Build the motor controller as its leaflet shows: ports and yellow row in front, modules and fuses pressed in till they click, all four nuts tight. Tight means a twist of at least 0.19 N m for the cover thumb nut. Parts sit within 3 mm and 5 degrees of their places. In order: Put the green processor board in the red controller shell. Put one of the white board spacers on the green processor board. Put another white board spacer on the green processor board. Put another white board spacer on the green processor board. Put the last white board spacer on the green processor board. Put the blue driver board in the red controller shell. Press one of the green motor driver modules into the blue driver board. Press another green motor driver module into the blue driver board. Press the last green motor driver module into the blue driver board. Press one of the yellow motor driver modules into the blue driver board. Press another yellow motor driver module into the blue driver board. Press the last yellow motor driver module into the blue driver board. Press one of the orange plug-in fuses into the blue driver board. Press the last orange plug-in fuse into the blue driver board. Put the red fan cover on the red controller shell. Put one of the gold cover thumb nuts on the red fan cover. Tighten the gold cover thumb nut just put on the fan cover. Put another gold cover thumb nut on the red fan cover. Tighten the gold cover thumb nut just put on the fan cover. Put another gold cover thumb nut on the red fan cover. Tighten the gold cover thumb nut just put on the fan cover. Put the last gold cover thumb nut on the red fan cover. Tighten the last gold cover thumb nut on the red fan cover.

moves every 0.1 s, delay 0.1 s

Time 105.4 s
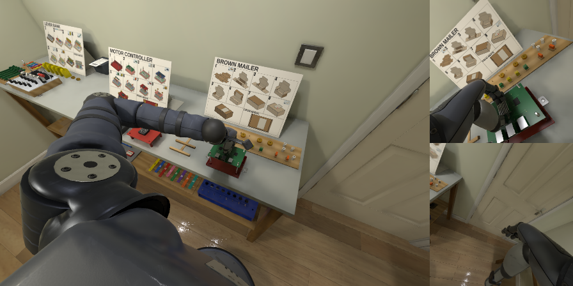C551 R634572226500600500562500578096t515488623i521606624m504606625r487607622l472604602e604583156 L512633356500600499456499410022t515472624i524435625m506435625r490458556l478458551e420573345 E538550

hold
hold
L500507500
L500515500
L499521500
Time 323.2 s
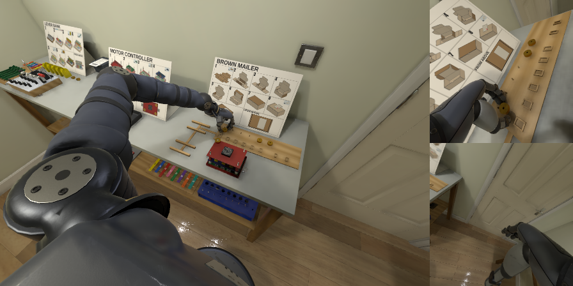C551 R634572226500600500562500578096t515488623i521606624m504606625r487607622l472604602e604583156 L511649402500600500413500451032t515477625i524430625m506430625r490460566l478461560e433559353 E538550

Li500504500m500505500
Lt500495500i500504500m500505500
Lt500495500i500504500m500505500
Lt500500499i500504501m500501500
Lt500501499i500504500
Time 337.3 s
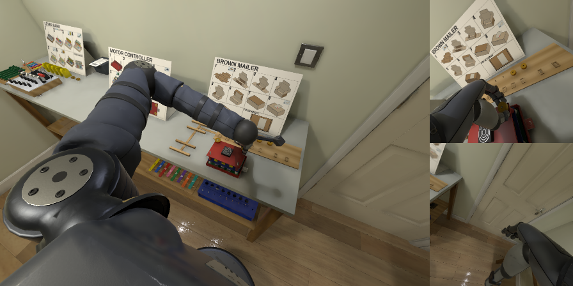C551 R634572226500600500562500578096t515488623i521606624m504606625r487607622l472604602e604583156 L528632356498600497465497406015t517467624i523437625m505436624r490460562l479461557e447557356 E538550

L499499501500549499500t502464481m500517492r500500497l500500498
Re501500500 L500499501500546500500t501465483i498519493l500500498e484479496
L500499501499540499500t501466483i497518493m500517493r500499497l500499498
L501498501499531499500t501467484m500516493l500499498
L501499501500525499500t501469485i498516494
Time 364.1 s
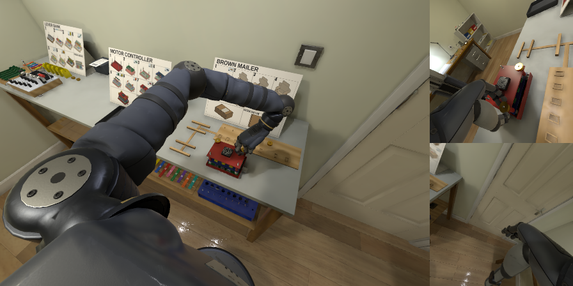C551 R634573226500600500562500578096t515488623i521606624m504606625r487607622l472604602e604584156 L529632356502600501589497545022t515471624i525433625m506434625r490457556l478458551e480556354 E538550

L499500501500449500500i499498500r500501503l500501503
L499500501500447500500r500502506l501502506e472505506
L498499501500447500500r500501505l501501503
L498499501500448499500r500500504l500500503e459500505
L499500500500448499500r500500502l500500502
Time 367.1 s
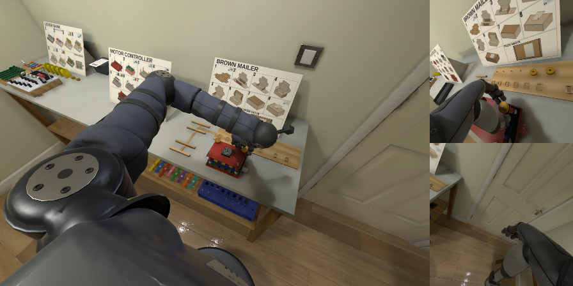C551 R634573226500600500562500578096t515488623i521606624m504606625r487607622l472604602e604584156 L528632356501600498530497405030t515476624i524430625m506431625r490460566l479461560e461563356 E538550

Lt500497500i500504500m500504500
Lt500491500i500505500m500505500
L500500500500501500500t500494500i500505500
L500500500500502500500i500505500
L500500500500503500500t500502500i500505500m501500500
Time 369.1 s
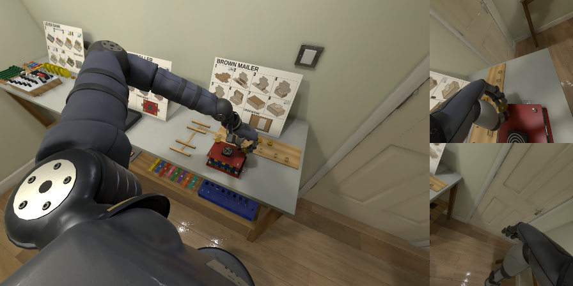C551 R634572226500600500562500578096t515488623i521606624m504606625r487607622l472604602e604583156 L528632356497600500400497496015t517468624i524438625m505436625r490459557l479459551e435545354 E538550

L501500501500528500500t500471487m500515493r499499499e498526501
L501500501500533500500t499472488i497513495m499514494r499499499e502533500
L501499501499536500500t499473489i497512496m499513495e509534501
L502500501499542500500r500499500
L502500501500549500500
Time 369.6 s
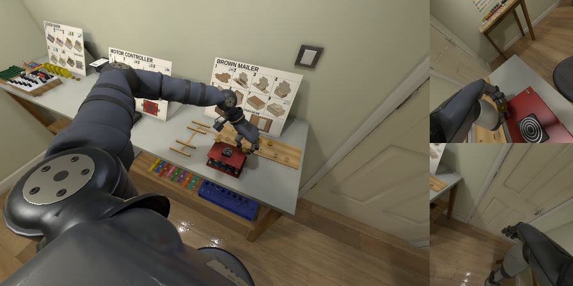C551 R634572226500600500562500578096t515488623i521606624m504606625r487607622l472604602e604584156 L528633356497600501414497551015t517468624i524438625m505436625r490457556l478458550e436557354 E538550

L502499500500553500500
L502500500500554500500
L502500500500554501500t496473488e549502502
L502499499500555501500
L502499499500555501500t494473488i498515494m500512494e547495497
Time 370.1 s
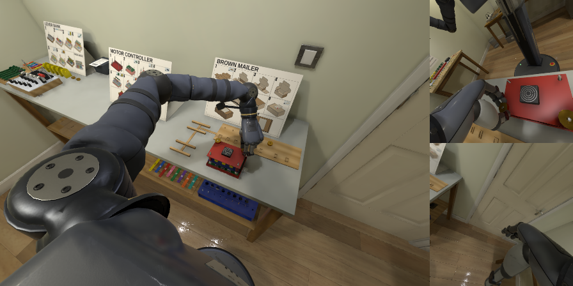C551 R634573226500600500562500578096t515488623i521606624m504606625r487607622l472604602e604584156 L528632356501600503492497600015t519467624i523437625m505437625r490457556l478458550e456563356 E538550

L502500499500553501500
L501499498500537502500t493472487e528494496
Lt492471487i498517494m501513494
L501499499501504501500t491468485i498518493
Lt490468485m500513494
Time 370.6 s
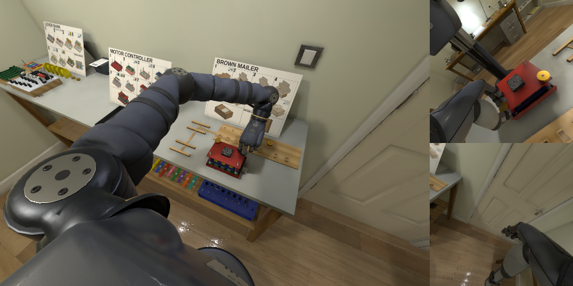C551 R634573226500600500562500578096t515488623i521606624m504606625r487607622l472604602e604584156 L528633356502600502550497586015t521467623i524436625m506438624r490457556l478458550e472561355 E538550

L500499499500503501500t490469485
L500499499500517501500t489469485i497517494m499513494
L501499499500534500500
L501499498500531500500t488470486i497515495
Lt487472486i497513495
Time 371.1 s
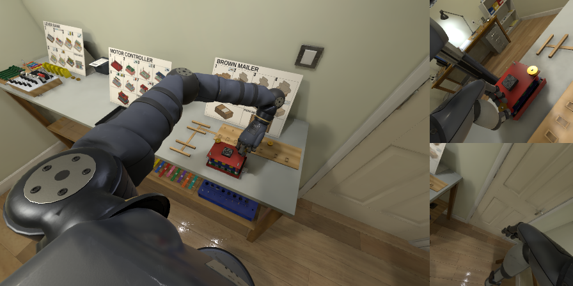C551 R634573226500600500562500578096t515488623i521606624m504606625r487607622l472604602e604584156 L528633356503600501573497568013t521466623i525439625m505437625r490457556l478458550e476561354 E538550

L502499497501504501500
Lt486473487i497512495
L501499497t488477490i498510497m501512495
Lt494490497i499504499m501505498
Lt500501500i500499500m500499500
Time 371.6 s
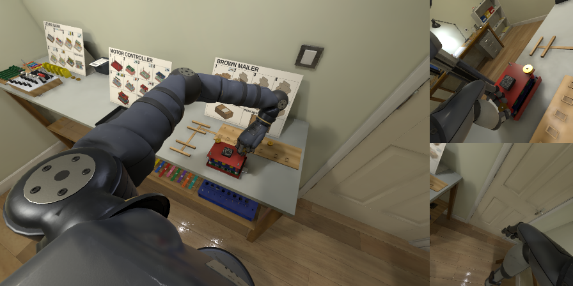C551 R634573226500600500562500578096t515488623i521606624m504606625r487607622l472604602e604584156 L528633356502600502577497564013t521466623i525438625m505437625r490457556l478458550e477560354 E538550

Lt500502500i500498500m500498500
L501499498t498503500i500498500m500497500
Lt498504500i500497500m500496500
Lt495507500i499495500m500494500r500502503l501502502
Lt493507500i499494500m501496500r500503504l500502505
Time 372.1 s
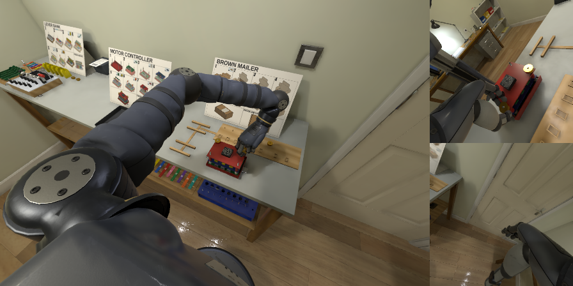C551 R634573226500600500562500578096t515488623i521606624m504606625r487607622l472604602e604584156 L529632356502600502578497563022t522471624i525434625m505433625r490457556l478458550e477560354 E538550

L499500500i499495500r500502506l500501504
Lt497502500i499499500l500501506
Lt499500500r500500503
Lt500500501r500500502l501501504
Lr500500502
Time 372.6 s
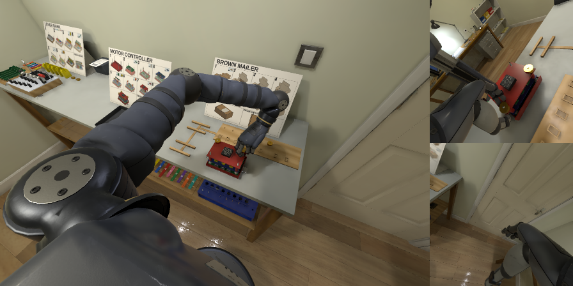C551 R634573226500600500562500578096t515488623i521606624m504606625r487607622l472604602e604584156 L528632356502600502578497563031t516476624i523430625m506430625r490460563l478461558e477560354 E538550

L500499500r500500502
L500498500r500500502
L501490500500498500500m501500500e500492501
L501480501500495500500r500500501e498487502
L505481506500483500500e495492501
L508491510500468500500e496501501
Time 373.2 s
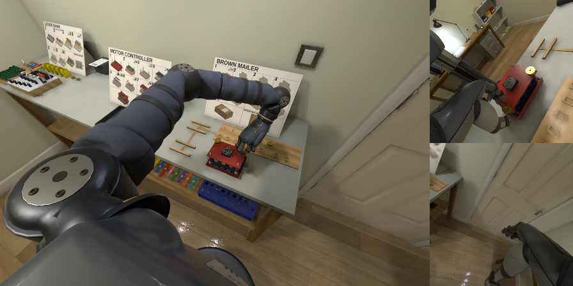C551 R634572226500600500562500578096t515488623i521606624m504606625r487607622l472604602e604583156 L529628356502600502576497565031t516477625i523430625m506430625r490460565l479461559e477557354 E538550

L510499513499459500500e494506501
L511501514499457500500e490506501
L512500514500456500500e487505502
L511500514500456500500e484504503
L511500514500456499500e480503504
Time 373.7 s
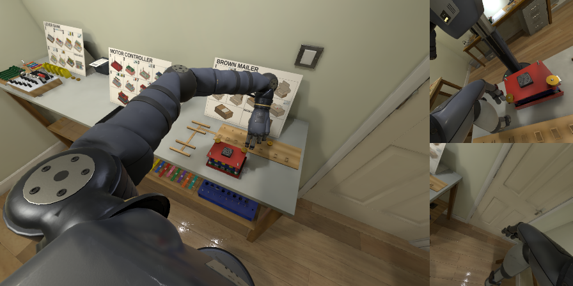C551 R634573226500600500562500578096t515488623i521606624m504606625r487607622l472604602e604584156 L534626362500600502515498599031t516477625i523430625m507430625r490460566l479461559e473559355 E538550

L511500514500456499500t499500500e474501503
L511500513500457499500e473500503
L511500513500457499500e472498502
L511499514500456499500e474496502
L511499514500456499500e475494501
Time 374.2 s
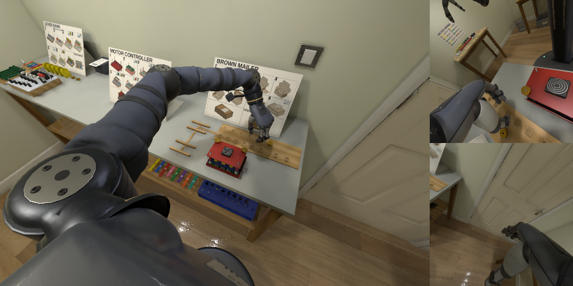C551 R634572226500600500562500578096t515488623i521606624m504606625r487607622l472604602e604583156 L540626370498600501439498580031t515477625i523430625m507430625r490460566l479461559e461559357 E538550

L512500513501456499500e477491500
L512500513501457499500e483485500
L511499512501459499500
Re500501500 L510499511501463499500e499475500
L509500509501466499500e509470500
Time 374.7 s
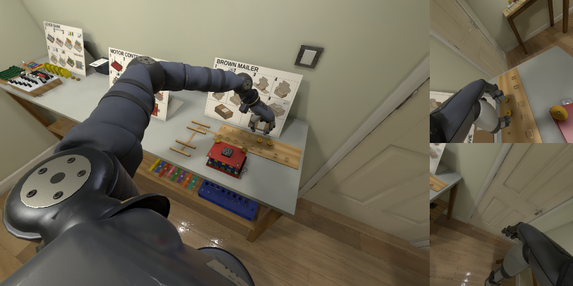C551 R634573226500600500562500578096t515488623i521606624m504606625r487607622l472604602e604584156 L546626377498600500401498512031t515477625i523430625m507430625r490460566l479461559e453554357 E538550

L508500509501469499500
L508499508500472499500e514482499
L507502508500473500500e511494499
L507512508500472500500e515504500
L507521508500474500500
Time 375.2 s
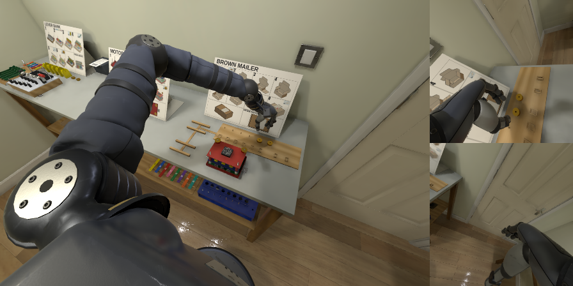C551 R634572226500600500562500578096t515488623i521606624m504606625r487607622l472604602e604583157 L550626382499600500409499458031t515477625i523430625m507430625r490460566l479461559e458543357 E538550

L505528505500484499500
L502531502501494500500
L499528500
L499521499
L500512500
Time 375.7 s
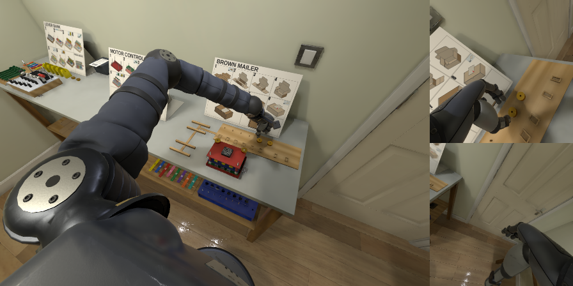C551 R634573226500600500562500578096t515488623i521606624m504606625r487607622l472604602e604584156 L552640384499600500423500437031t515477625i523430625m507430625r490460566l479461559e465551357 E538550

hold
L500500500
hold
hold
L499501500
L499508500
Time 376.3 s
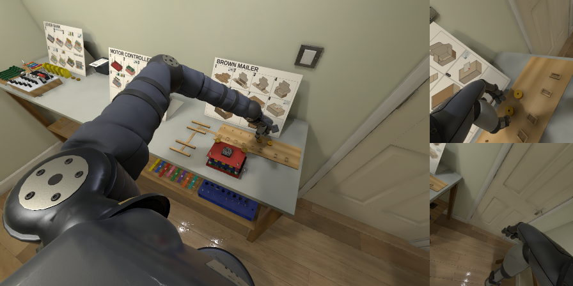C551 R634573226500600500562500578096t515488623i521606624m504606625r487607622l472604602e604584156 L552643384500600500423500437031t515477625i523430625m507430625r490460566l479461559e465553357 E538550

L499515500
L500517500e506509499
L500514501e506506499
L500508500
hold
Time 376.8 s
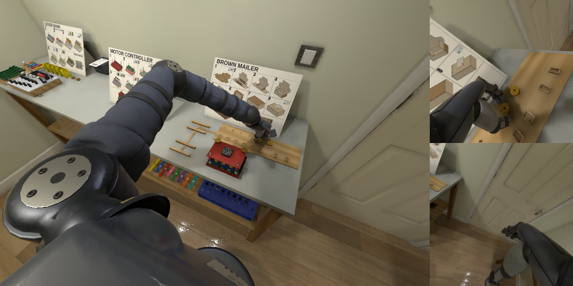C551 R634573226500600500562500578096t515488623i521606624m504606625r487607622l472604602e604584156 L552649384499600500423500437031t515477625i523430625m507430625r490460566l479461559e467557356 E538550

hold
hold
Lt500494500i500504500m500504500
hold
Li500504500m500504500
Lt500495500i500504500m500504500
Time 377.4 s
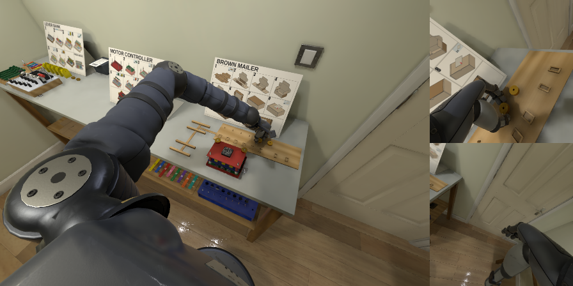C551 R634573226500600500562500578096t515488623i521606624m504606625r487607622l472604602e604584156 L552650384500600500423500437025t515473625i523433625m507433625r490460566l479461559e467557356 E538550

Lt500495500i500504501m500504501
Lt500500499i500504500m500499500
Lt501495498i500501499m500502499
Lt501489497i499503498m499504498r500500498l500499498
Lt501486496i499504498m499506498r500500497l501500497
